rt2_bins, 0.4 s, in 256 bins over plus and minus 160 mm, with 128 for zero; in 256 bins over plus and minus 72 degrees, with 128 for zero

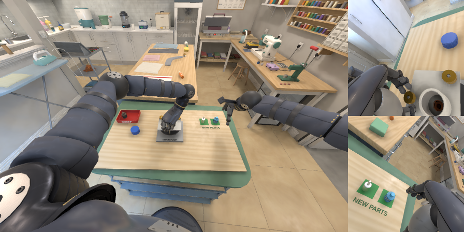R 671 -72 167, 0 0 -100, 97 24 0, 96, tips 15 -12 123, 21 106 124, 4 106 125, -13 107 122, -28 104 102. L 500 210 134, 0 0 -100, 88 -48 0, 28, tips 15 -25 124, 24 -69 125, 6 -68 125, -10 -40 66, -22 -39 59. Base. Head 22 46. Camera 125 30 645, 65 26 -72, 38 -93 0

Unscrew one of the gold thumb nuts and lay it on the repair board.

0 128 128 128 128 128 128 0 128 128 128 128 128 128 128 128 128 128 128 128 128 128 128 128 127 127 128 128 126 180 128 128 128 128 128 128 128 128 128 128 128 128 128 128 128 128 128 128 128 128
